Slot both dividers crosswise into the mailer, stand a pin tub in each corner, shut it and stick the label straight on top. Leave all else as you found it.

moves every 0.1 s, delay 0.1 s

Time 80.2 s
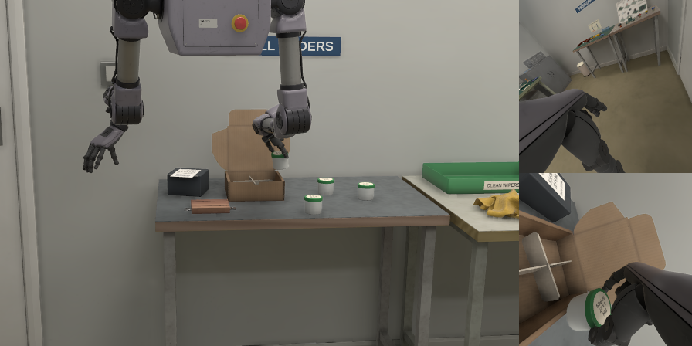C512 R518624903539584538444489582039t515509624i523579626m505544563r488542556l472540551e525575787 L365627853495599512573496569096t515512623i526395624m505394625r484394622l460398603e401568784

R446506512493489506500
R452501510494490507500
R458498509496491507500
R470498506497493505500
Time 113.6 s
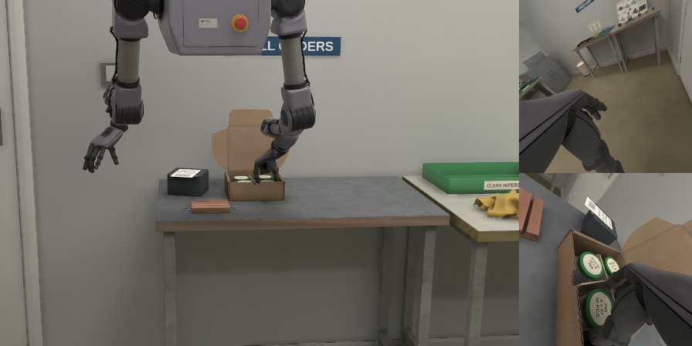C512 R509649893512598517420500560039t514509624i523580626m505545563r488542556l472540552e530573797 L365627853495599512573496569086t515512623i526395624m505426619r486416622l463409608e401568784

Lm500530460r503544447l511555458
Lm500509477r501516459l505529454
Lm500502492r500502485l501506472
Lm500501494r500500494l500499490
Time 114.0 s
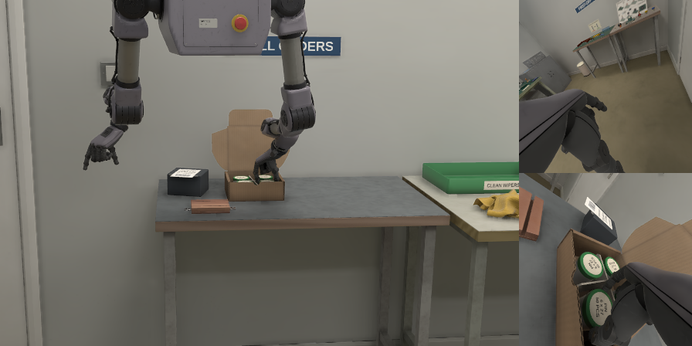C512 R509649893512598517420500560039t514509624i523580626m505545563r488542556l472540552e530573797 L365627853495599512573496569071t515512623i526396624m505456579r489460570l473463566e401568784

R500500501t502511500i499489499r500501500 Lt500499500i499506501l500499495
Rt501504500i500496500 Lt500495501i499509501m500500497
Rt500499500i500501500r500499500 Lt500492501i499512501l500500498
Rr500499500 Lt500490501i499511500
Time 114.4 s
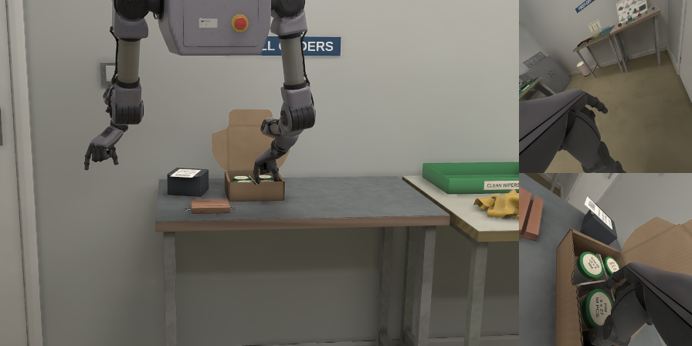C512 R509649893512598517420500560040t515508625i523580626m505545563r488543556l472540552e530573797 L365627853495599512573496569064t515509624i525403626m505457574r489460566l473462559e401568784

Ri500501500 Lt500489500i499511500
Rt500499500i500501500 Lt500489500i499511500
Rt500498500i500502500 Lt500489500i499511500
Lt500489500i499511500
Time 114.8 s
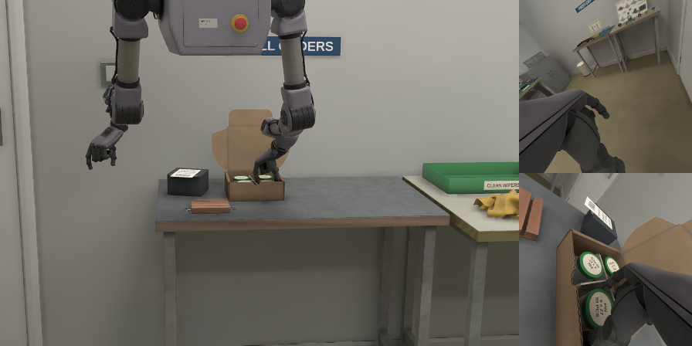C512 R509649893512598517420500560042t515506624i524582626m505545563r488541556l472540552e530573797 L365627853495599512573496569044t515496624i524417626m505457574r489460566l473463559e401568784

Lt500488500i499511500
Rt500501500i500503500m500499505r500499504l500499503 Lt500489500i500507500
Rm500499506r500499505l500499504 Lt500491500i500505500
Rt500502500m500500506r500498506l500499505 Lt500492500i500504500
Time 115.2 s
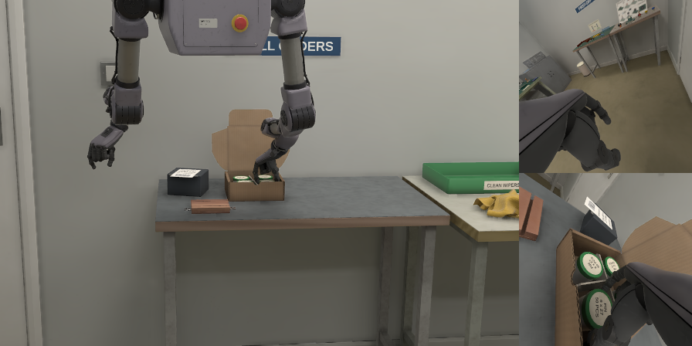C512 R509649893512598517420500560044t515506624i524584626m505544565r488541558l473539553e530573797 L365627853495599512573496569025t515483624i523428626m505457574r489460566l473463559e401568784

Rm500500506r500499506l500499505 Lt500498500i499507499r500500499
Rm500499505 Lt501484496i498521494m500500497r500500498l500499498
Rm500499504 Lt499500500i500499500m500499500r500499500l500500501
Lt500497500i500499501m500500501l500500501
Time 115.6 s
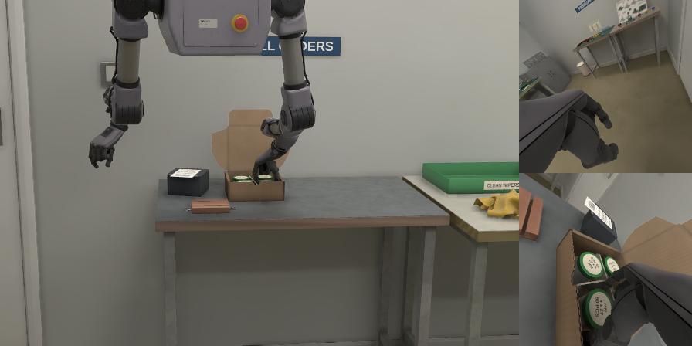C512 R509649893512598517420500560043t515507624i524586626m505543572r489539564l473538559e530573797 L365627853495599512573495569008t516472623i521442623m505457573r489460565l473462558e401568784

R500499500 Lt499505502i501488503m500500502r500500501
R500495500 Lt500502501
R500490500
R500482500
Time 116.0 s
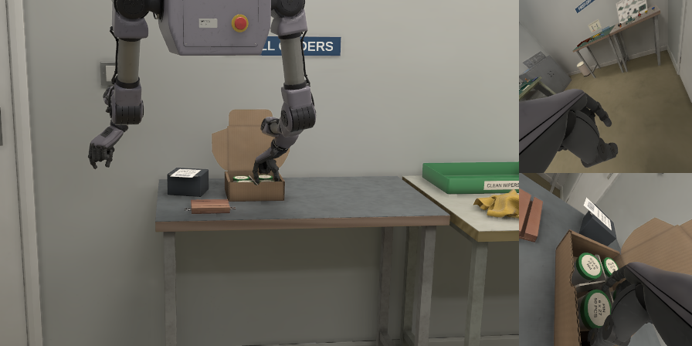C512 R509647893512598517420500560043t515507624i524586626m505543573r489540565l473538559e531573797 L365627853495599512573495569016t515476624i522432625m505456575r489460566l473462560e401568784

R500476500
R500480499r500500501
R500487500m500500501
R500494500l500500501
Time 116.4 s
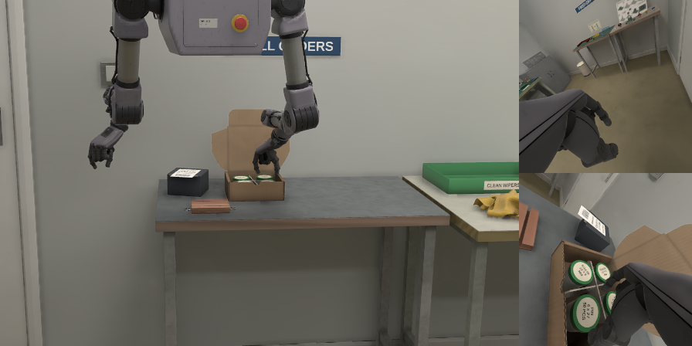C512 R509639893512598517420500560043t515507624i524586626m505543573r489540565l473538559e533573795 L365627853495599512573495569017t515476625i522431626m505456575r489460566l473462560e401568784

hold
hold
R495499498500498500500i500498500 L497499501501500502500
R489498495500495501500t500503500i499495500 L492498503503500504500
